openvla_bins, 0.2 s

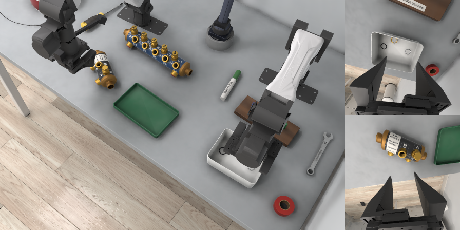R -276 -177 1200, 0 53 85, 82 48 -30, 56. L 229 82 1059, -5 47 88, 85 48 -21, 75. Camera 1836, 2 -52 -85

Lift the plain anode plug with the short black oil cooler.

138 131 132 129 142 153 151 128 128 128 128 128 128 255
